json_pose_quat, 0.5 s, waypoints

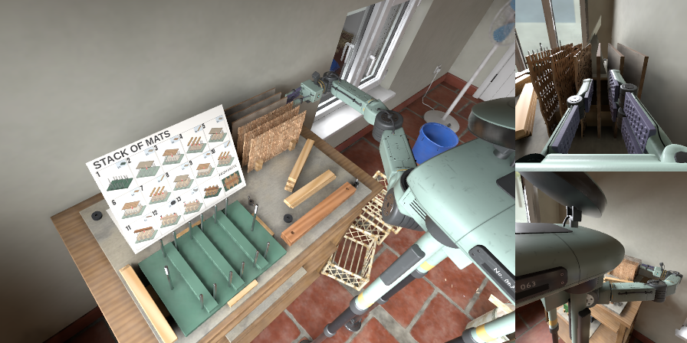R 827 26 149, -24 97 0, 97 24 0, 22. Base. Camera 14 683 891, 54 -37 -76, -45 -88 11
{"arm": {"position": [0.827, 0.026, 0.149], "rotation": [0.558, -0.435, -0.557, -0.435], "gripper": 0.022}, "base": [0.000, 0.000, 0.000]}

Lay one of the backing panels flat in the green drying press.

{"arm": {"position": [0.812, 0.063, 0.150], "rotation": [0.558, -0.434, -0.558, -0.434]}}
